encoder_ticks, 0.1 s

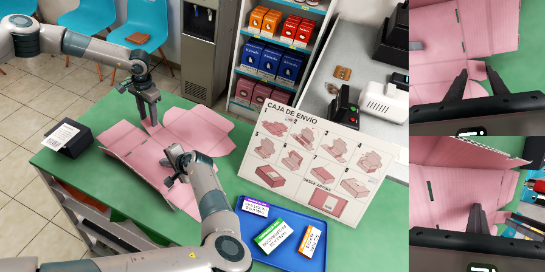R joints 66 33 -93 85 -74 36 -142, 640 -19 16, 8 71 -70, 5 70 72, 0. L joints 84 23 -104 70 -88 71 -130, 720 150 59, 1 -6 -100, -5 100 -6, 52. Torso joints 839. Base. Camera 236 -524 888, 52 41 -75, 67 -74 6
2797,2429,990,3019,1206,2455,433,0,3007,2311,867,2844,1052,2851,564,52,839,0,0,2048

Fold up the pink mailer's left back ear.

2791,2419,981,3005,1203,2464,432,0,3020,2278,872,2833,1069,2858,580,50,838,0,0,2048
